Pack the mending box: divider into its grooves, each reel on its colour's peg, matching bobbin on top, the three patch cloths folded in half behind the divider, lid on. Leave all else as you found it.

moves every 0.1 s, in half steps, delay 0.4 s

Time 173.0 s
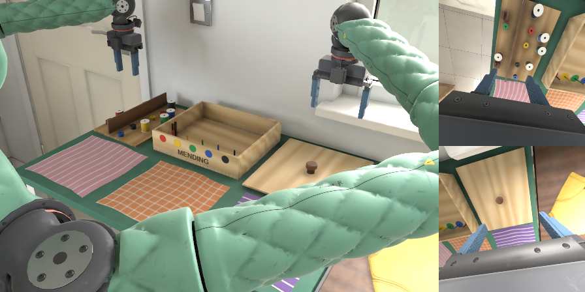C529 R574609491500600500585500447110e586573367 L424617580500600500583500445061e307573530

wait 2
L498506501499500498497
L500516504
L501530508
L505544513500500500484
L510560520
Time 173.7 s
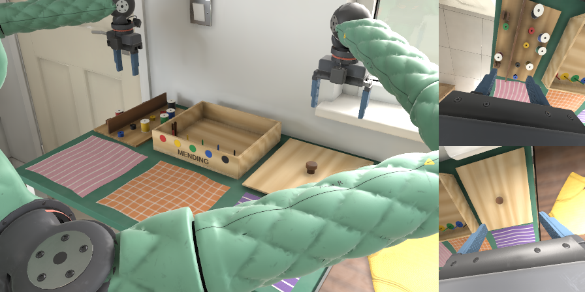C529 R574609491500600500585500447110e586573367 L424617580500600500583500445061e307573530

L512568523500502500492e535518516
L510574524e535522516
L509574520502500499496e532524515
L506570515e530526514
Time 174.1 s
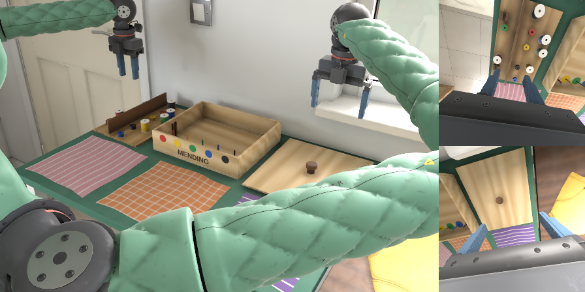C529 R574609491500600500585500447110e586573367 L425623582500600500583500445042e308576531

L503558512e526518511
L500554504
L499548503
L498542501
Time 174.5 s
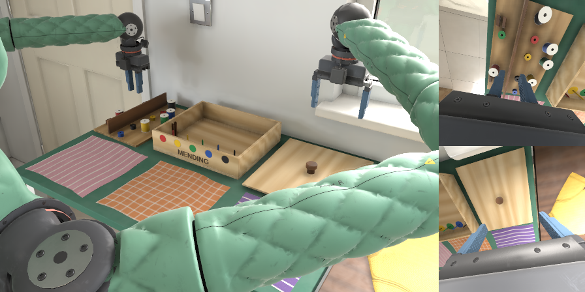C529 R574609491500600500585500447110e586573367 L427638587500600499583500444030e312581533

L497540499
L497532499
L497520499
L497510499
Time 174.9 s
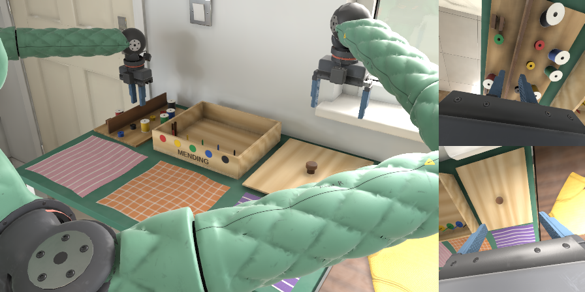C529 R574609491500600500585500447110e586573367 L428649589500600500583500444030e313585534

L497504499
hold
hold
L497500499499500498470
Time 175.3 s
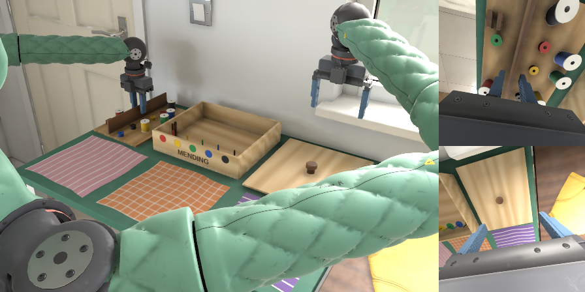C529 R574609491500600500585500447110e586573367 L428656589500600500583500444030e313588534

hold
L497500499500500500500
hold
hold
hold
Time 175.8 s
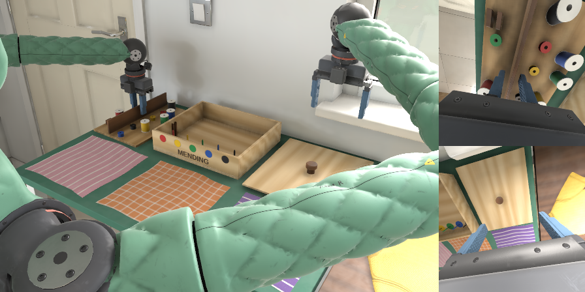C529 R574609491500600500585500447110e586573367 L428657589501600500583500444030e313588534

hold
hold
L498492501
L498480501
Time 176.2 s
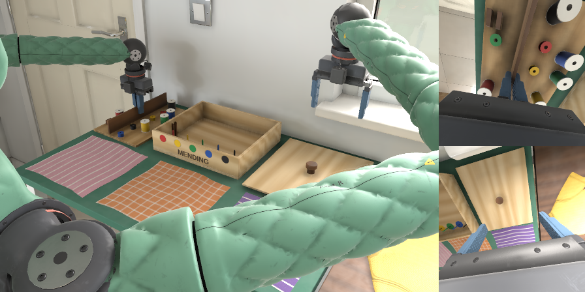C529 R574609491500600500585500447110e586573367 L428657588500600500583500444005e313588534

L497462499e517482504
L497450499e516474502
L497436499
L499434498500502500500
L509434490500508500500
L520438481500516500500
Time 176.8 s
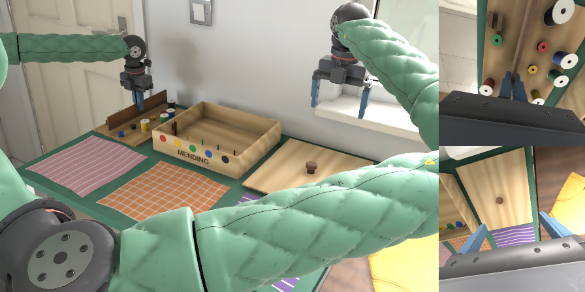C529 R574609491500600500585500447110e586573367 L428653589500600500583500444005e313587534

L535456470500526500500e543476510
L547474463500532500500
L551490457500536500500
L549498458500536500500
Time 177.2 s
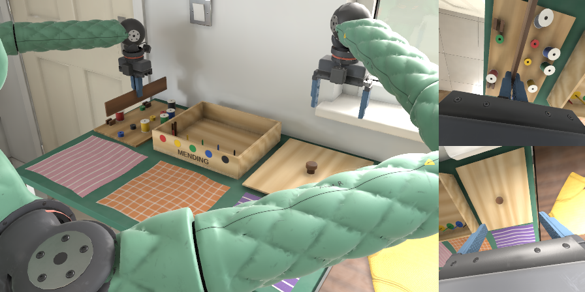C529 R574609491500600500585500447110e586573367 L429639588501600500582499442005e313582534

L549500456500536500500
L549498458500534500500e555494512
L549500458499536498500e557490511
L551500457499536498500e559496512
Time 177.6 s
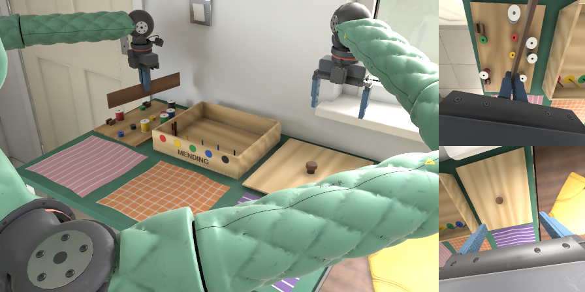C529 R574609491500600500585500447110e586573367 L438633581500600500568500426005e319578535

L549498458500534500500e557500511
L551498457500536500500e566500512
L549500458500536500500e565498510
L549500458500536500500
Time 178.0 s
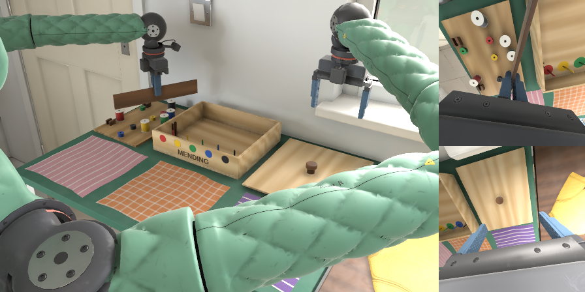C529 R574609491500600500585500447110e586573367 L449633572500600500546500411005e326577536

L549500458500536500500
L549500458499536498500
L549500458499536498500
L549498458500534500500e569496504
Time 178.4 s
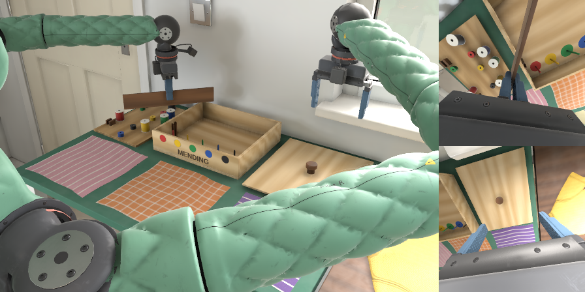C529 R574609491500600500585500447110e586573367 L460633563500600500522500402005e335577538

L549498458500534500500e572492502
L549498458500536500500
L549500458500536500500
L549500458500536500500
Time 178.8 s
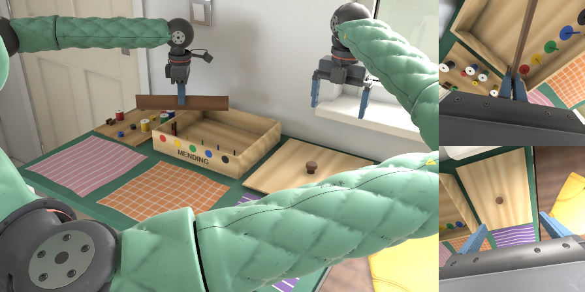C529 R574609491500600500585500447110e586572367 L471633554500600500495500400005e344577539

L549500458499536498500
L547502461499534498500e570502497
L533516471502524499500
L518526481502514499500
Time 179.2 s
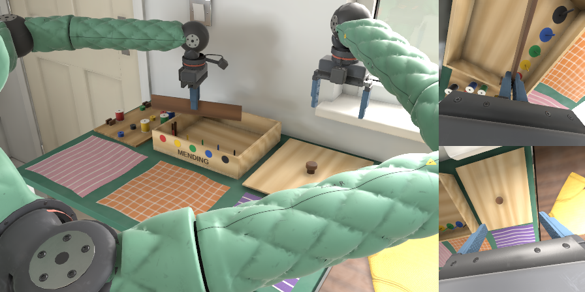C529 R574609491500600500585500447110e586572367 L482633545499600500470500405005e354576539

L505530491
L499522498
L497510499
hold
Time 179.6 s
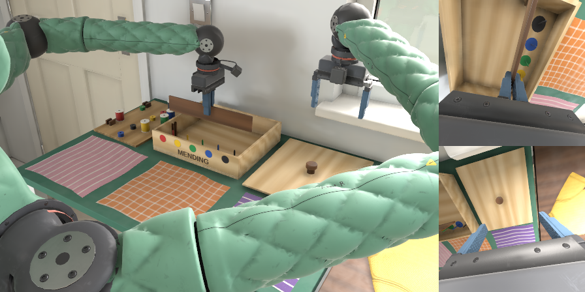C529 R574609491500600500585500447110e586573368 L492634537499600500449500414005e364577539

hold
L498500501
hold
hold
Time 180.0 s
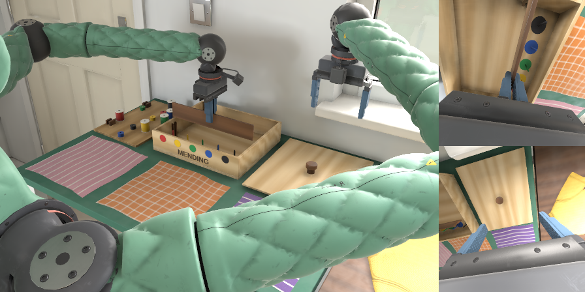C529 R574609491500600500585500447110e586572368 L493639536500600500446500416005e365579539

L497504499
L497510497
L497514497
L497516499
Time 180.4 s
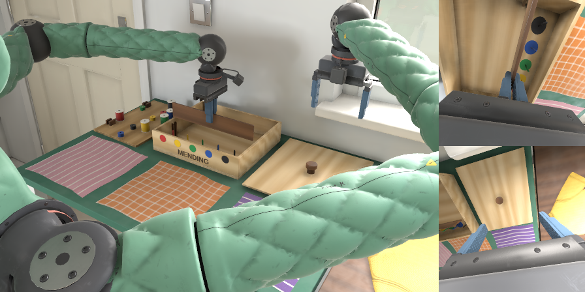C529 R574609491500600500585500447110e586573368 L493639536500600500446500416005e365579539

L497518499
L497518499
L497516499
L496516500
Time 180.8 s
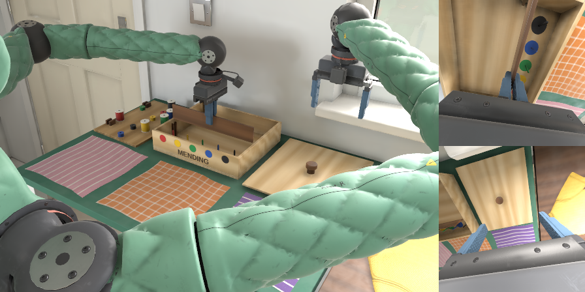C529 R574609491500600500585500447110e586573368 L493641536500600500447500416005e365580539

L496516500
L498516501e523506499
L498516501
L497518499
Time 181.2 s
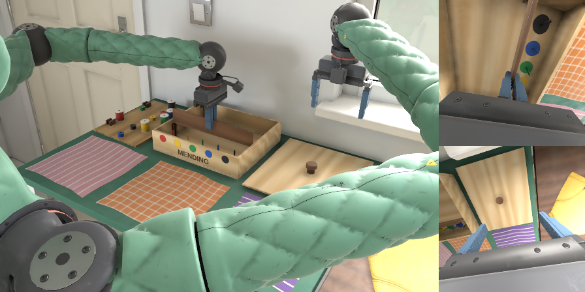C529 R574609491500600500585500447110e586572368 L493645536500600500447500415005e365583539

L497518499
L497516499
L497516499
L497518499
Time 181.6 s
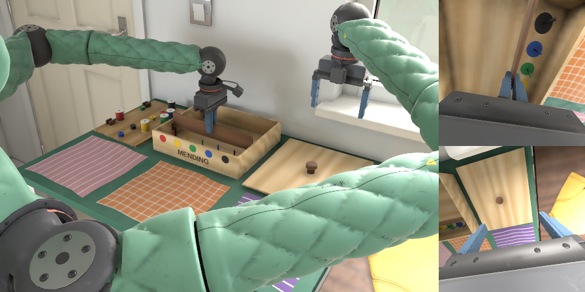C529 R574609491500600500585500447110e586572368 L493648536500600500447500415005e365583540

L497516499
L497516499
L497514499
L497514499
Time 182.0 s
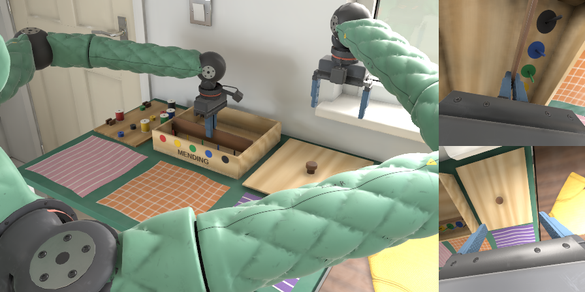C529 R574609491500600500585500447110e586572368 L493652536500600500447500416005e365586540

hold
hold
hold
L497500499
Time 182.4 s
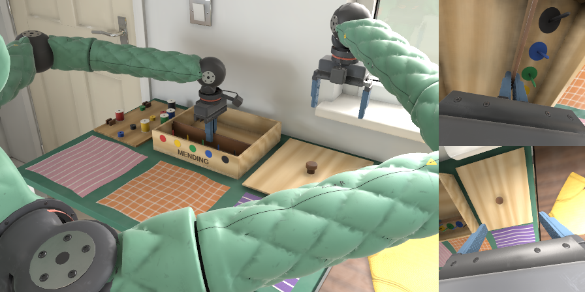C529 R574609491500600500585500447110e586572368 L493655536500600500447500415005e365588540

L498502501
hold
L497502499
hold
